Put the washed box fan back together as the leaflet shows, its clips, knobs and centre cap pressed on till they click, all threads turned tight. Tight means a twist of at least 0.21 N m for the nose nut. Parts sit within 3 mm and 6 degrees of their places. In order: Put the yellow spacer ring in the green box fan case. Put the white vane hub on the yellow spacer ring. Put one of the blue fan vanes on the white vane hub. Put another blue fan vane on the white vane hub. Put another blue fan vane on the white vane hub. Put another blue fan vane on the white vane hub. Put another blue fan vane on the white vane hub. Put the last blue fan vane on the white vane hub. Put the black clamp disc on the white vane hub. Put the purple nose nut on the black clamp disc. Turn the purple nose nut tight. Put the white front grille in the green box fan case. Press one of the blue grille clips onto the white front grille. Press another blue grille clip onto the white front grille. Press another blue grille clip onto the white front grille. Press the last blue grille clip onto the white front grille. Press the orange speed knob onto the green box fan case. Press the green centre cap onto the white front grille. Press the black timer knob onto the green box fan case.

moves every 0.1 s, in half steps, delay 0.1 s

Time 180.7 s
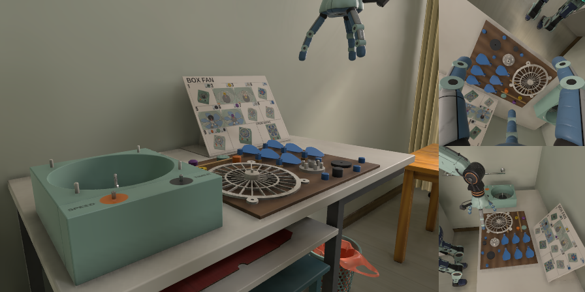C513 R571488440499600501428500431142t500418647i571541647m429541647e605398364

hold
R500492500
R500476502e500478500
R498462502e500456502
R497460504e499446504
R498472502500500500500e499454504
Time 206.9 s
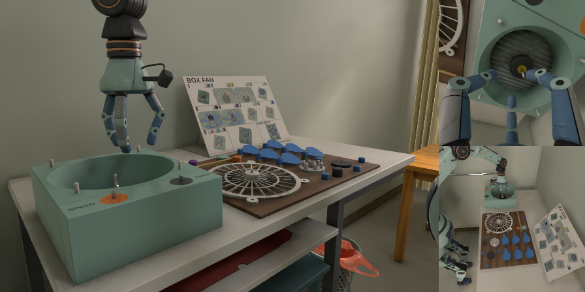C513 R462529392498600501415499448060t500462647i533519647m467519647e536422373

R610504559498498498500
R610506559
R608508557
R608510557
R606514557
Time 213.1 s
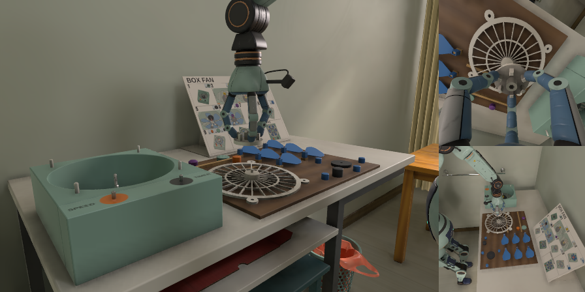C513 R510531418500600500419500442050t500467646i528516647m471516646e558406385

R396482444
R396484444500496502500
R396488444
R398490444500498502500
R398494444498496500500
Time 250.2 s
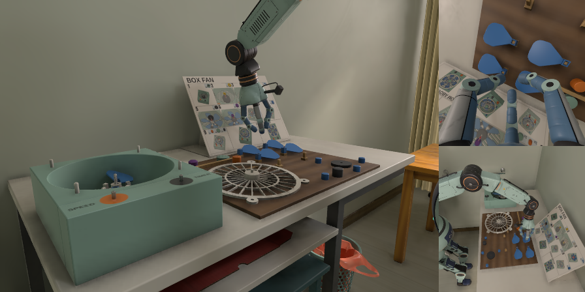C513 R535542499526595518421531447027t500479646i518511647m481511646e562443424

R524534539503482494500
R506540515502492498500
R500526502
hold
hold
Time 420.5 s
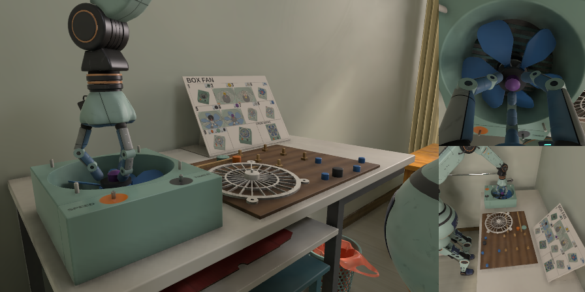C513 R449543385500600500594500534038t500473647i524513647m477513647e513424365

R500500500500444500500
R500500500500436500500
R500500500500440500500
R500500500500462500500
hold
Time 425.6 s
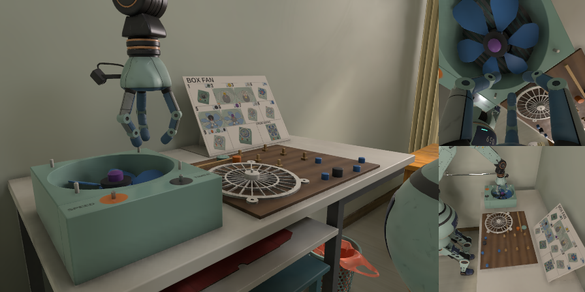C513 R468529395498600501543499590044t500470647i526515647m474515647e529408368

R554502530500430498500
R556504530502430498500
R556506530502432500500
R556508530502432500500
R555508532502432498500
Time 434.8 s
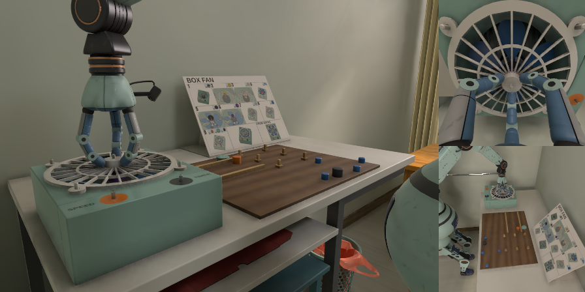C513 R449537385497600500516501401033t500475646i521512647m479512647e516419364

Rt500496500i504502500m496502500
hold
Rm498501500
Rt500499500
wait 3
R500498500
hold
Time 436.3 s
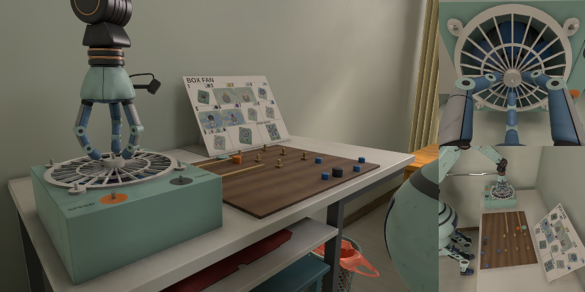C513 R450531385497600500515501401042t500471646i525514647m475514647e519415364

R551474525500508498500
R580490540500514498500t500504500i496498500m505497500
R599500549498516500500t500504500i496497500m505498500
R607504553498518498500t500504500i496498500
R610506555500518498500t500503499i495497498m505497498
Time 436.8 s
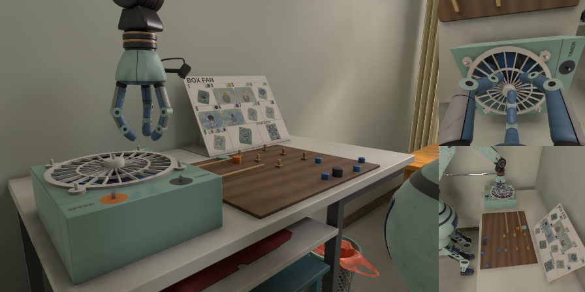C513 R469526395497600500504500400029t500477646i520511647m481511647e532406368

R610506555500518498500t500512496i485491493m516491492
R609508553500518498500t500504499i495497498m506497498
R609510553500518498500t500508497i490494495m510494495
R609512553500518498500t500495503i508505504m491505504
R608514555500518498500i508505504
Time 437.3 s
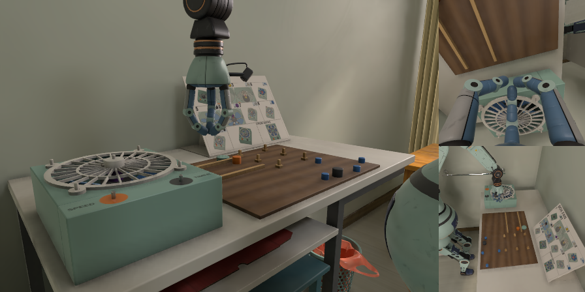C513 R499528410497600500487500401005t500486644i508504642m493504642e546400374

R608516555500518498500
R608516555500518498500
R607516553500518498500t500499500
R609516553500518498500
R606516555500518498500
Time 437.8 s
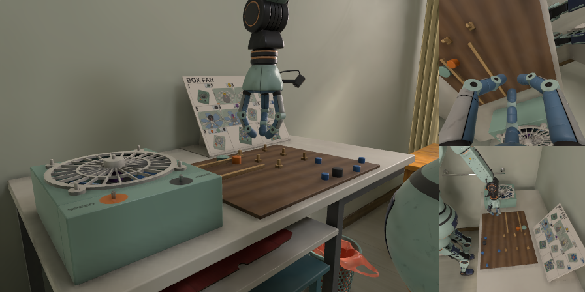C513 R529533425498600500470499405023t500480647i517510646m483510646e558400382

R608516555501518496500
R608516555501518496500
R608518557500518498500
R608516557500518498500
R606516555500518498500
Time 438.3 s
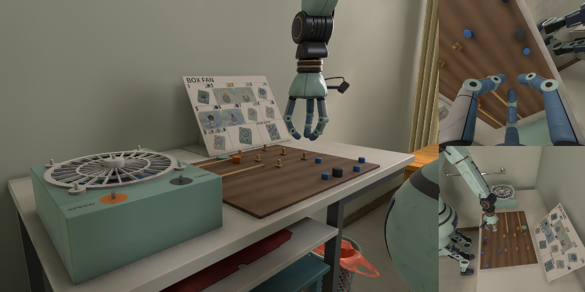C513 R559537441498600500454499411024t500480647i517510646m483510646e570404393

R606516555500518498500
R608516557500518498500
R608516557500518498500
R606518557501518496500
R593520548501516496500
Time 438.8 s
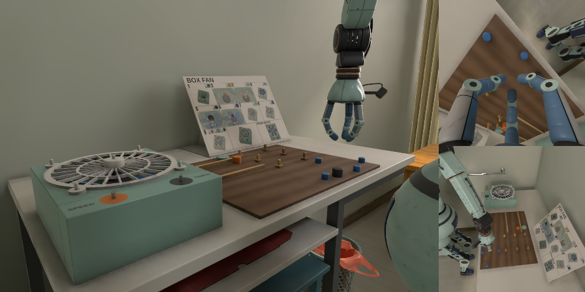C513 R589542456499600499439499421024t500480647i517510646m483510646e585411404

R578524540502514498500
R547534524
R516540511
R502526502500500498500
R498508500
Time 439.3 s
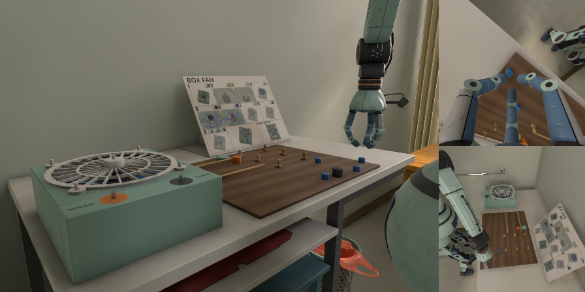C513 R603550463499600500433499426024t500480647i517510646m483510646e591419410

hold
hold
R501514504
R503528509
R503532509
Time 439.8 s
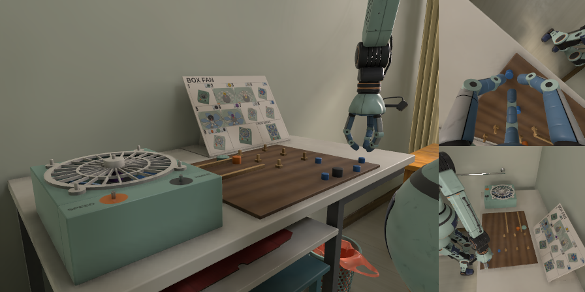C513 R603552464500600500433500426024t500480647i517510646m483510646e591422412

R501526504
R500522502
R500518502
R500510500
hold
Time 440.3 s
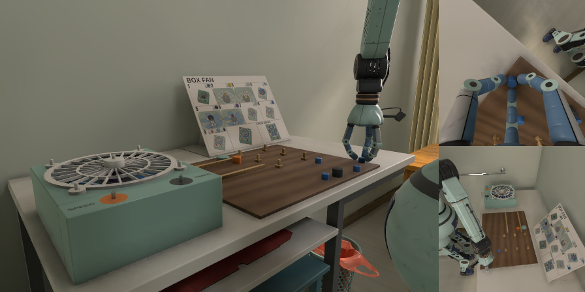C513 R604559465500600500433500426024t500480647i517510646m483510646e592426415

R500500500
Rt500505500i496498500m504498500
hold
Rt500505500i496498500m504497500
Rt500505500i496497500m504497500
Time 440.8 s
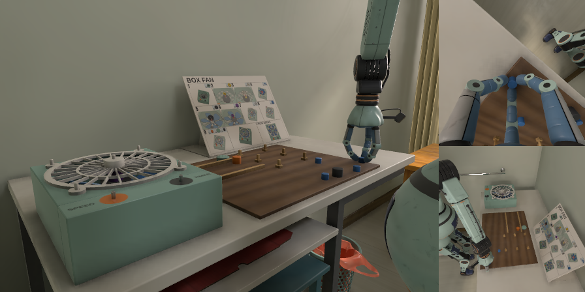C513 R604559465500600500433500426016t500485647i514508647m486508647e592426415

Rt500502500i499499500m501499500
Rt500504498i495497497m505497497
R500498500t500504497i494497496m507497496
R500490500
R500482500m506497497
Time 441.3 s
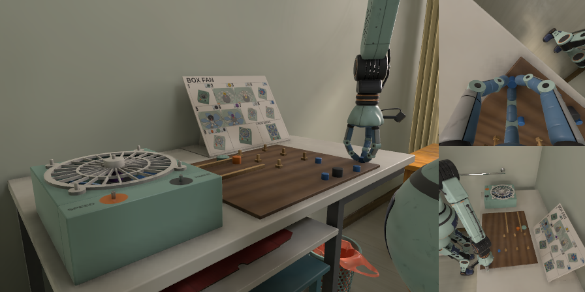C513 R604558465500600500433500426014t500486646i513508646m487508646e592425414

R500476500m505497497
R500474500
R500472500
R500474500
R500484498
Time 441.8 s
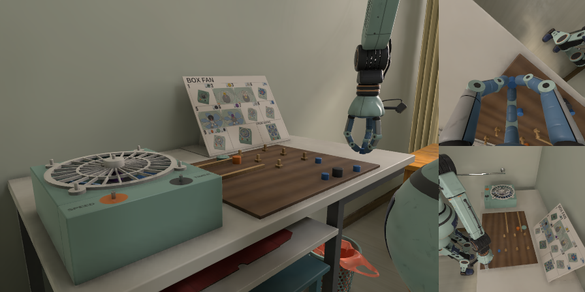C513 R604551465500600500433500426014t500486646i513508646m487508646e591420411

R500494500
hold
hold
R498480500
R494460497
R470460485
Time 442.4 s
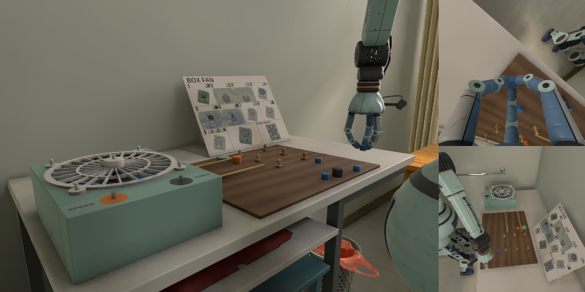C513 R603547465500600500433500426014t500486646i513508646m487508646e591417408

R439472475
R411478464
R394482457
R384484452
R386484452
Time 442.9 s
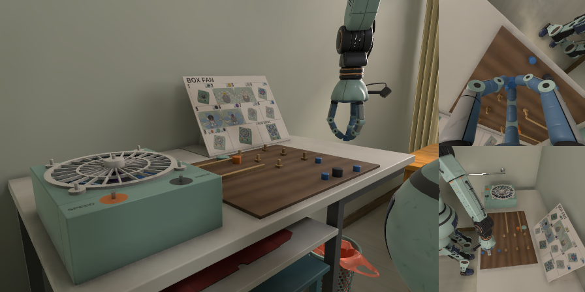C513 R582540456500600500433501426014t500486646i513508646m487508646e577408400

R386484454
R384484454
R384484454500500502500
R384484454
R384484454
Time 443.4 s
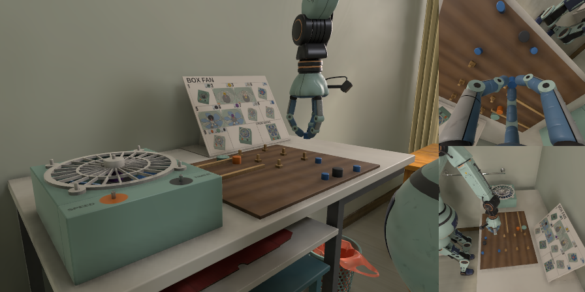C513 R550535442500600501433501426014t500486646i513508646m487508646e563403390

R384484454
R384484454
R384484454
R382484455
R382484455
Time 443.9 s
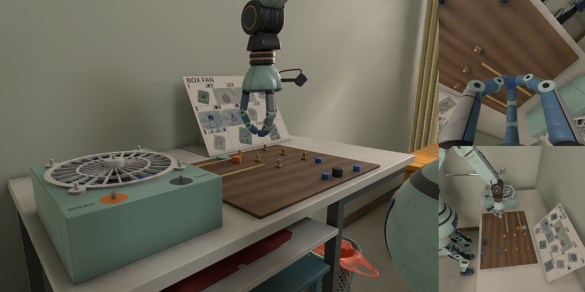C513 R518531429500600500433500426014t500486646i513508646m487508646e550403381

R384486454
R384486454
R384484456
R384486456500500502500
R384488454
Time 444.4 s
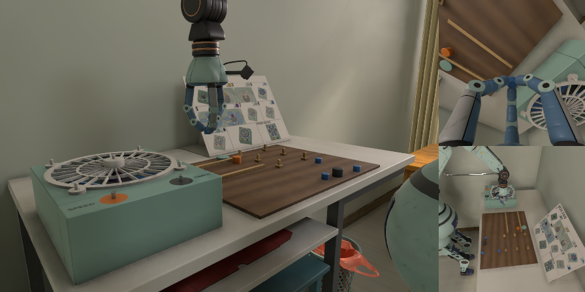C513 R486526416500600500433500426014t500486646i513508646m487508646e536407375

R382490453
R382492453
R382494453499500504500
R384492454
R384492454
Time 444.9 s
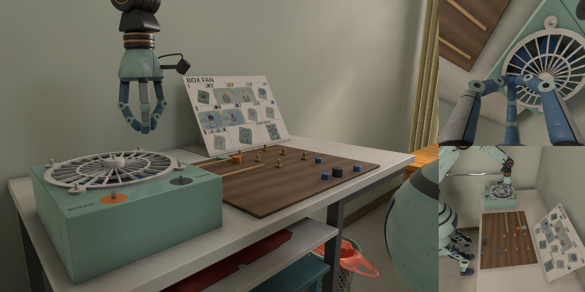C513 R453524403499600500433499426014t500486646i513508646m487508646e520418370

R382492453
R384494456
R394498457
R412506467
R446524481i495498498
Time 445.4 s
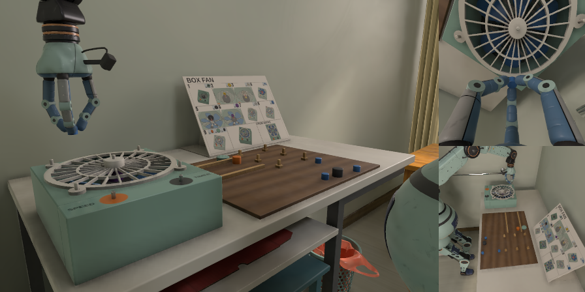C513 R423522390499600500433499426014t500486646i513508646m487508646e503440365

R481538493
R498526500
R500508502
hold
hold
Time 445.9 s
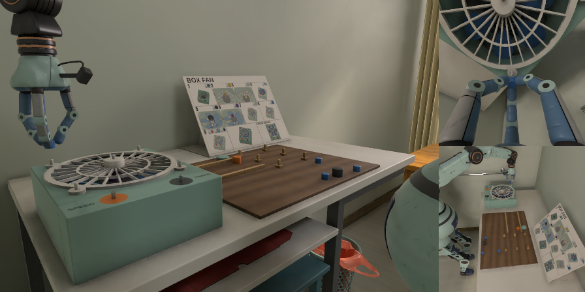C513 R419528388498600500433498426014t500486646i513508646m487508646e501445364

R500512500
R500524498
R500526498
R500520498
R500514500
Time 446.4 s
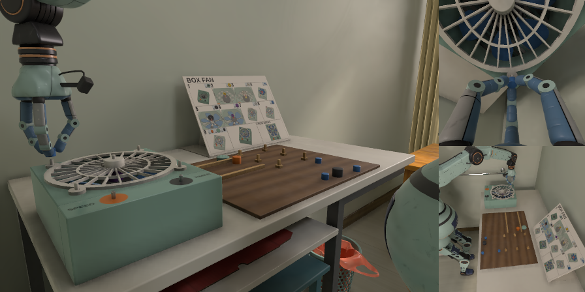C513 R419533388498600500433498426014t500486646i513508646m487508646e500447365

R500512500
Rm506498498
hold
hold
R500506500t500507497i491496496m510495495
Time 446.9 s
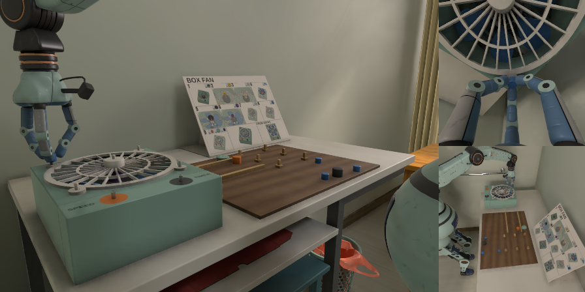C513 R419534388498600500433498426014t500486646i513508646m487508647e500448365

R500512500t500511494i485492492m515492491
R500514500t500512494i484492491m517491490
R500512500
R500516500
R500520500498500500500m516491491
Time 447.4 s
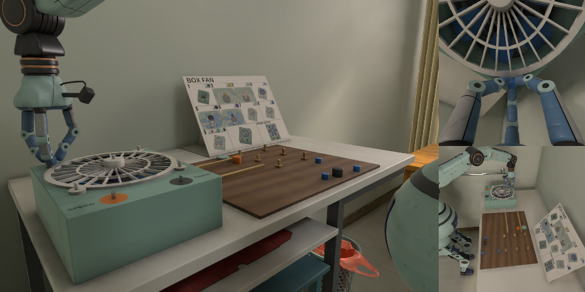C513 R419537388498600500433498426012t500487645i513507646m488508646e500449365

hold
hold
R500508500
R500502500
R500496500
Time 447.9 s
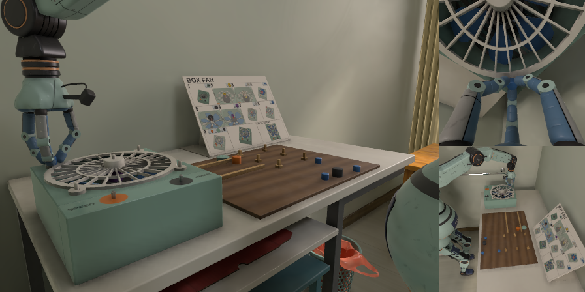C513 R419537388498600499433497426012t500487645i512507645m488508646e500449365

R500494500
R500494500t500509496i487495494m514492492
hold
Rt500510495i486494493m515491491
Rt500512494i485493492m517490490
Rt500509496i488494494m513493493
Rt500503499i496498498m504497498
R500496500t500499500i501501500m499501500
Rt500497500i503502500m497502500
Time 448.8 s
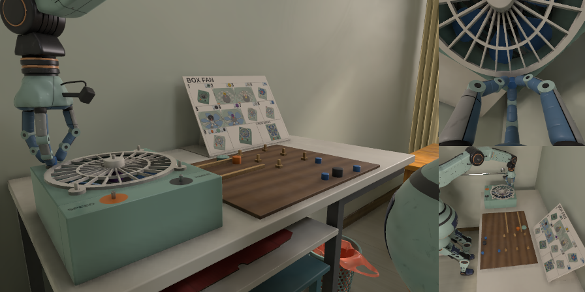C513 R419536388498600499433498426014t500486647i513508646m487508647e500448365

Rt500495500i504502500m496502500
R500500500t500493500i506503500m495503500
Ri504502500m496502500
hold
Rm499500500
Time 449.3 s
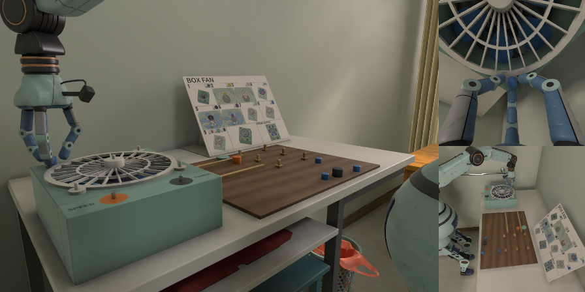C513 R419536388498600499433498426028t500478647i519511646m481511647e500448365

hold
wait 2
R500478500
R500456500m501500500
R500450500t500506497i493496497m508495496
R500458500t500502500i498499500m502499500
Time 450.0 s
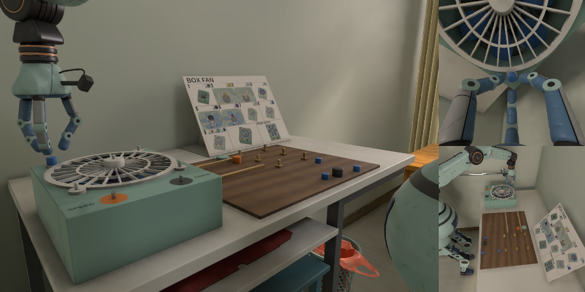C513 R419528388498600499433498426025t500479646i518510646m483510646e501445365

R500476500t500507497i491495496m509494495
Rt500514494i483490490m518490490
Rt500501500i498499500m503499500
Rt500493504i509505505m491506505
R500500500m489507506 B499499500
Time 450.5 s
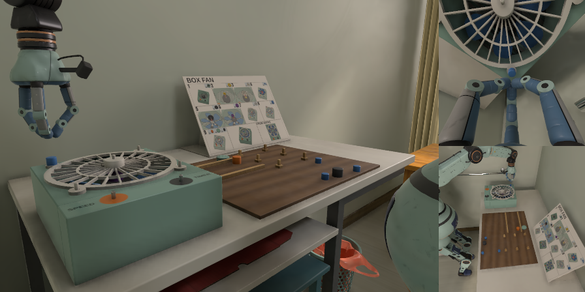C513 R419525388498600499433498426011t500485645i511506644m490506644e502444364

B495495500
B486487499
Rt500499500 B478479498
B475476498
B478478499
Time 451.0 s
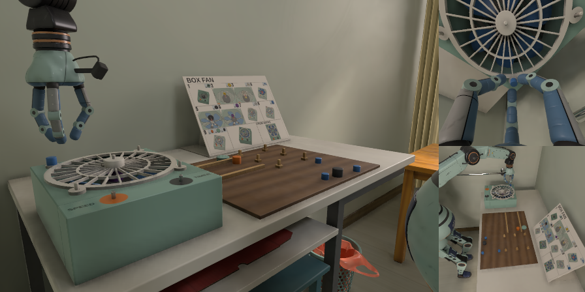C513 R431525387498600499433498426024t500480647i517510646m483510647e513444363

B486486499
hold
hold
hold
hold
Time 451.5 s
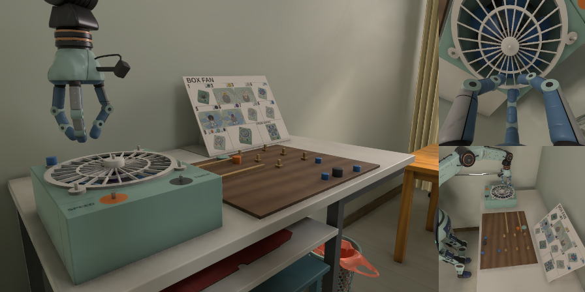C513 R435526387498600499433498426024t500480647i517510646m483510647e518444363

hold
hold
hold
R525502508
R555502520
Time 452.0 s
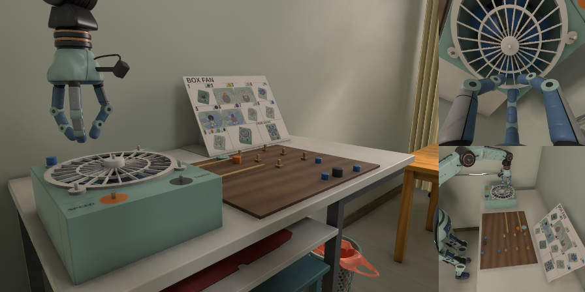C513 R437526388498600499433498426024t500480647i518510646m483510647e519441364

R584500531500502500500
R605502536
R613502540500502498500
R617504542
R618504543500502498500
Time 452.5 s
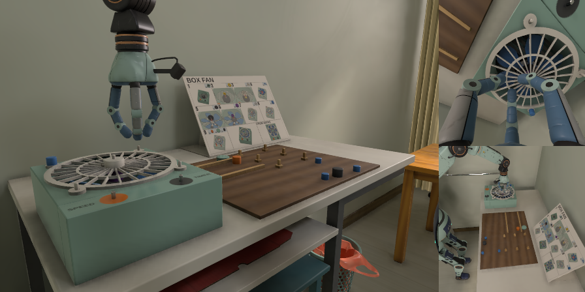C513 R465527398498600499431498427024t500480647i518510646m483510647e535419368

R617504540
R617508540498502498500
R615510540
R613512540500502498500
R615516542500504498500
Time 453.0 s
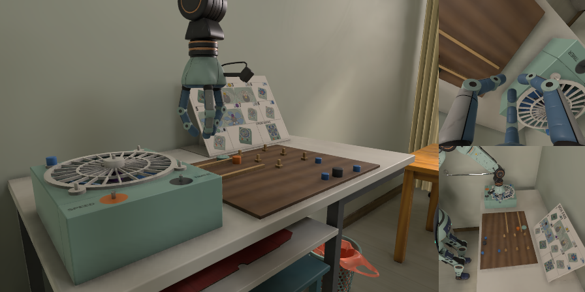C513 R497529410498600499430498429024t500480647i518510646m483510647e551408373

R615518542
R615518540
R615516540501502496500
R613518540
R613518542500502498500
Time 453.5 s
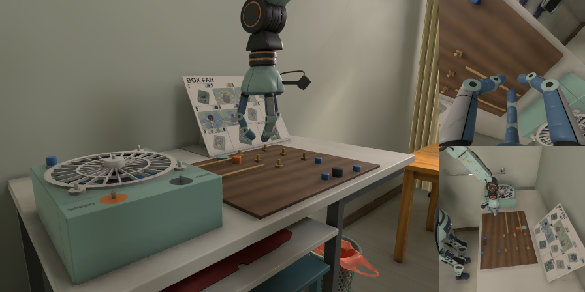C513 R529534421499600499428498430024t500480647i518510646m483510647e564403380

R613518542
R613518542500502498500
R615518542500502498500
R615518542502502498500
R615518542502502498500
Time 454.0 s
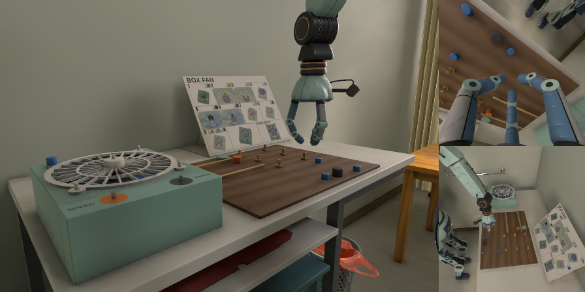C513 R560539433499600499427499431024t500480647i518510646m483510647e577404388

R611518541500504498500
R611520539
R599522537
R582526530
R548534518
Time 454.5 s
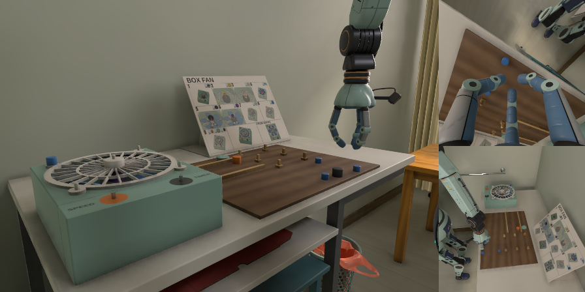C513 R589545443499600499426499433024t500480647i518510646m483510647e590408398

R517538507
R502526502
R498510500502502498500
hold
hold
